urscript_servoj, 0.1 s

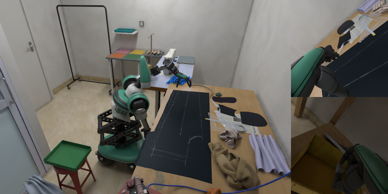R joints 38 18 8 81 11 -49 9, 667 -403 410, 11 -3 -99, 95 -29 12, 13, tips 17 27 106, 17 66 108, 6 44 67, -10 41 60, -22 40 54. L joints 143 3 -68 78 74 -85 47, 582 -160 980, 15 -9 -98, -85 50 -17, 96, tips 15 12 123, 21 -106 124, 4 -106 125, -13 -107 122, -28 -104 102. Torso joints 10. Base. Camera -69 -1518 1731, 18 84 -51, 98 -22 -1
servoj([0.6704, 0.3208, 0.1319, 1.4209, 0.1873, -0.8538, 0.1623]) # right
rq_move(220) # right
set_thumb([0.017, 0.027, 0.106]) # right
set_index([0.017, 0.066, 0.108]) # right
set_middle([0.006, 0.044, 0.067]) # right
set_ring([-0.010, 0.041, 0.060]) # right
set_little([-0.022, 0.040, 0.054]) # right
servoj([2.4994, 0.0539, -1.1853, 1.3642, 1.2887, -1.4753, 0.8177]) # left
rq_move(0) # left
set_thumb([0.015, 0.012, 0.123]) # left
set_index([0.021, -0.106, 0.124]) # left
set_middle([0.004, -0.106, 0.125]) # left
set_ring([-0.013, -0.107, 0.122]) # left
set_little([-0.028, -0.104, 0.102]) # left
set_torso([0.010])
set_base([0.000, 0.000, 0.0000])

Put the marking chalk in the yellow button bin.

servoj([0.7461, 0.3193, 0.1020, 1.3031, 0.1948, -0.8596, 0.1439]) # right
rq_move(228) # right
set_thumb([0.016, 0.028, 0.106]) # right
set_index([0.018, 0.062, 0.106]) # right
set_middle([0.006, 0.044, 0.066]) # right
set_ring([-0.010, 0.041, 0.059]) # right
set_little([-0.022, 0.040, 0.055]) # right
set_base([0.000, 0.000, 0.0002])
